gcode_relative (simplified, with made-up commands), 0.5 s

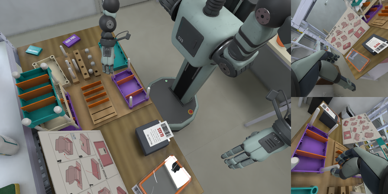R 472 -107 920, 0 -2 -100, 58 81 -2, 24, tips 13 21 104, 18 58 105, 3 58 105, -11 58 102. L 340 446 1119, 0 0 -100, -100 0 0, 81, tips 13 10 103, 18 -89 104, 3 -89 105, -11 -90 102. Base. Camera 631 345 1576, -30 -33 -90, -84 54 8

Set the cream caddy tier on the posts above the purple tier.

T1 G91 G1 X32.0 Y-22.1 Z33.5 A0.0 B0.0 C-6.1 S53.3
T1 M100 (thumb) 0.0 -15.5 0.1
T1 M100 (index) 0.1 16.5 0.1
T1 M100 (middle) -0.1 16.0 0.1
T1 M100 (ring) -0.1 16.2 0.1
T2 G91 G1 X0.3 Y0.0 Z-0.1
